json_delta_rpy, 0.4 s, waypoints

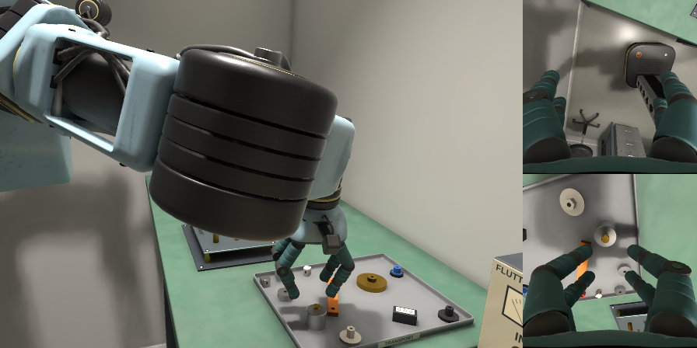R 390 -299 62, 5 10 -99, -88 48 0, 39, tips 19 -27 131, 19 28 131, -19 28 131, -19 -28 131. L 282 382 273, 0 0 -100, 0 -100 0, 112, tips 19 66 131, 19 -66 131, -19 -66 131, -19 66 131. Base. Camera 11 -693 373, 57 78 -26, 81 -58 2

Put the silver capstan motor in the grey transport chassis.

{"right": {"position": {"x": -0.4, "y": -6.2, "z": -31.3}, "rotation": {"roll": -5.7, "pitch": 2.9, "yaw": 4.9}, "grip": 0.34, "thumb": {"thumb_x": 0.0, "thumb_y": -0.2, "thumb_z": 0.0}, "index": {"index_x": 0.0, "index_y": 0.1, "index_z": 0.0}, "middle": {"middle_x": 0.0, "middle_y": 0.1, "middle_z": 0.0}, "ring": {"ring_x": 0.0, "ring_y": -0.1, "ring_z": 0.0}}, "left": {"position": {"x": 0.1, "y": 0.8, "z": 0.9}, "rotation": {"roll": 0.0, "pitch": -0.1, "yaw": 0.0}}, "base": {"forward": -0.4, "left": 0.1, "turn_left": 0.0}}
